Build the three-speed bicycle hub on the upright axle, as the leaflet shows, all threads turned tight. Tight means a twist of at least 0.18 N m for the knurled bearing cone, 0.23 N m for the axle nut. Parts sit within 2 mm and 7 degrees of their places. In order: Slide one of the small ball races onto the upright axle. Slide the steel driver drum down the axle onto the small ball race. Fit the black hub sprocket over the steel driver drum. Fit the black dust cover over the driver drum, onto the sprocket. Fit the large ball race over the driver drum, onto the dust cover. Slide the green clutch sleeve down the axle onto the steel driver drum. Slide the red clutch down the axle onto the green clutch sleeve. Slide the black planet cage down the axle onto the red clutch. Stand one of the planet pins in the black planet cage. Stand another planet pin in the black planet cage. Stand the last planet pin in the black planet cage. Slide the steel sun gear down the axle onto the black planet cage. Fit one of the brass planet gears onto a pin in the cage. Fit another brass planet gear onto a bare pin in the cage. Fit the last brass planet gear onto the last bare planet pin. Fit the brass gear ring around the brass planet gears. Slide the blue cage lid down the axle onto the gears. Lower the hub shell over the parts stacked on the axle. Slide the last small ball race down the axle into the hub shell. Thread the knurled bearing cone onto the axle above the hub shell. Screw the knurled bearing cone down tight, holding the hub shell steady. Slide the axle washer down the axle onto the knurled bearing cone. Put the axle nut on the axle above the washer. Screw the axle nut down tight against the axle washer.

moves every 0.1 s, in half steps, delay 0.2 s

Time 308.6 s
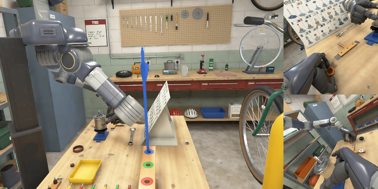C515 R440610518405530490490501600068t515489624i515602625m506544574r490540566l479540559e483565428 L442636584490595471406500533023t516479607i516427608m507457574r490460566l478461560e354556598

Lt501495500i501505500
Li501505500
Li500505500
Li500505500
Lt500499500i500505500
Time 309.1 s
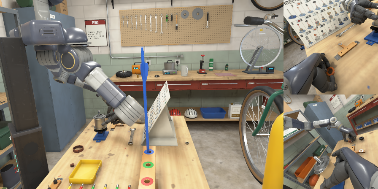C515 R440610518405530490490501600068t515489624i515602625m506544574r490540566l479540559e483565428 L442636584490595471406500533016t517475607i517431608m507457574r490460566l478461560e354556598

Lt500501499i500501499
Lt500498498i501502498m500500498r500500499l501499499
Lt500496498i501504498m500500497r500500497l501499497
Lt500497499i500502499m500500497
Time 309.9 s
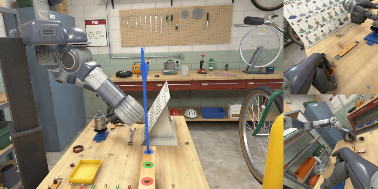C515 R440610518405530490490501600068t515489624i515602625m506544574r490540566l479540559e483565428 L442636584490595471406500533013t517474606i517434608m507456571r490460563l479460557e354556598

Lm500500497r500500497l501499498
hold
L498490499m500500497r500499497l500500498
L499478497
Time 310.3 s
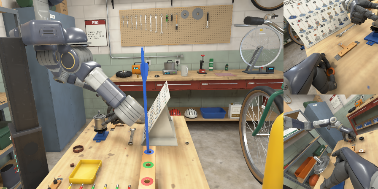C515 R440610518405530490490501600068t515489624i515602625m506544574r490540566l479540559e483565428 L442636584490595471406500533013t517474607i517434608m507456567r490460560l479459554e354556598

L498462489500502500500m500499497l500499498e495476514
L495448479500504500500e493468517
L494434462500510500500r500499499l500499499e492462519
L492426444500514500500e497456519
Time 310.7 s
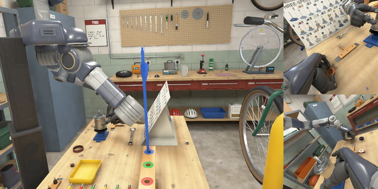C515 R440610518405529490490501599068t515489624i515602625m506544574r490540566l479540559e483565428 L442631583490595471406500534013t517474607i517434608m507456564r490459557l479459552e353553600

L490424428499518502500
L489428420499522502500r500499499
L489434413500524500500
L488440407500524500500e527468513
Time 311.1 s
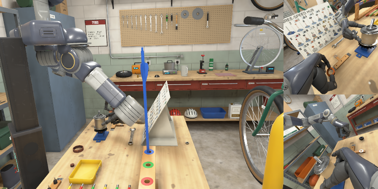C515 R440610518405530490490501600068t515489624i515602625m506544574r490540566l479540559e483565428 L441616572486595472410500543014t517474607i517434608m507455563r490458557l478458551e352544604

L487446405498526499500e537470513
L491450402497526501500e550474512
L493454399499524502500
L495460400500522500500
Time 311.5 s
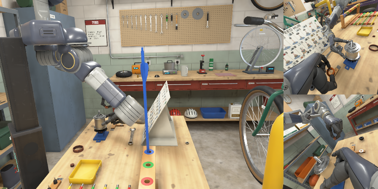C515 R440610518405529490490501600068t515489624i515602625m506544574r490540566l479540559e483565428 L438602552482595476420500559014t517474607i517434608m507455563r490457556l478458551e357536607

L498470407498520499500
L502478419498516499500e572492493
L502488441500510500500
L501496462500504500500
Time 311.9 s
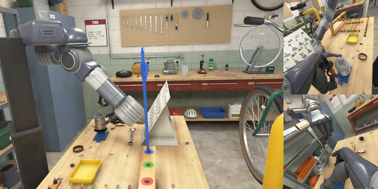C515 R440610518405529490490500599068t515489624i515602625m506544574r490540566l479540559e483565428 L437594531477595479431500572014t518474607i517434608m507455563r490457556l478458551e372533608

L501498481
L499498494498500499500
hold
L497500501
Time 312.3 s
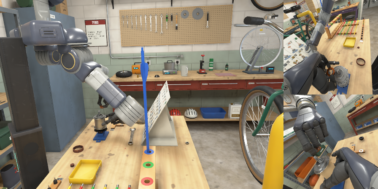C515 R440610518405529490490500600068t515489624i515602625m506544574r490540566l479540559e483565428 L438592521476595480435499576014t518474607i517434608m507455563r490457556l478458551e381531607

hold
hold
hold
L497500501
hold
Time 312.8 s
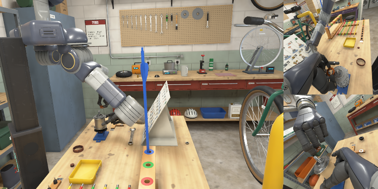C515 R440610518405529490490500600068t515489624i515602625m506544574r490540566l479540559e483565428 L438592522476595480435500576014t518474607i517434608m507455563r490457556l478458551e380532607

hold
hold
L491500492498500503500
L482502483498500506500
L479504481497500508500
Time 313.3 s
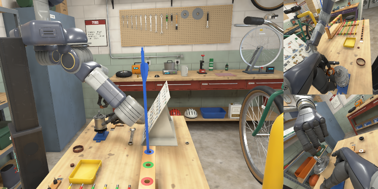C515 R440610518405530490490500600068t515489624i515602625m506544574r490540566l479540559e483565428 L438592522476595479435500576014t518474607i517434608m507455563r490457556l478458551e380532607

L481508482497500508500
L485522487
L492536494e502514497
L496536499
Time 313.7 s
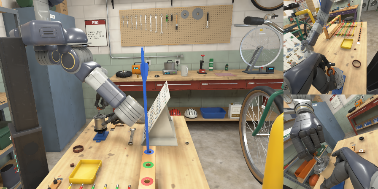C515 R440610518405530490490500600068t515489624i515602625m506544574r490540566l479540559e483565428 L434594518471593477435498576014t518474607i517434608m507455563r490457556l478458551e381533607

L498528499
L498516499
L499508497
L501504498
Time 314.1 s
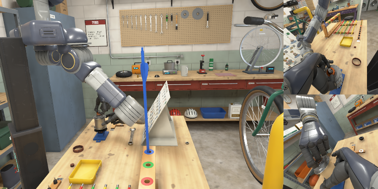C515 R440610518405530490490501600068t515489624i515602625m506544574r490540566l479540559e483565428 L433601518471593477435498576014t518474607i517434608m507455563r490457556l478458551e381536606

hold
L498502499
hold
L497502501
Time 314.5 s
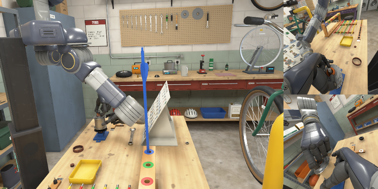C515 R440610518405530490490500600068t515489624i515602625m506544574r490540566l479540559e483565428 L433602517471593478435498576014t518474607i517434608m507455563r490457556l478458551e382537605

hold
L498500499
hold
Lt499496498i501505498
Lt500499499i500502499
L498498499t500501500i500499500
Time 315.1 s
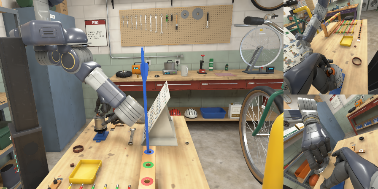C515 R440610518405530490490500600068t515489624i515602625m506544574r490540566l479540559e483565428 L433603517471593478435498576014t517474607i517434608m507455563r490457556l478458551e382538605

Lt500503500i500498500
Lt500504501i500496500
Lt499504500i499494500m500501504r500502502l500501501
Lm500500506r500502506l500501503
Lm500500506r500500505l500501503
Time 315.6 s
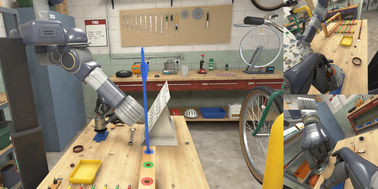C515 R440610518405529490490500600068t515489624i515602625m506544574r490540566l479540559e483565428 L433602517471593477435498576018t518477607i517431608m507455563r490458556l478458551e382537605

Lm500500506r500501504l501502506
Lm500501505r500500502
Lm500501504r500500502l500500503
Lr500500502l500500502
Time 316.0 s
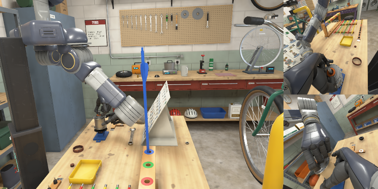C515 R440610518405530490490500600068t515489624i515602625m506544574r490540566l479540559e483565428 L433602517471593478435498576022t517479607i517428608m507456570r490459561l478460555e382537605

Lr500500502
Lr500500502
Lr500500502
Rt500499500i500503499
Ri500504499
Rt500499500
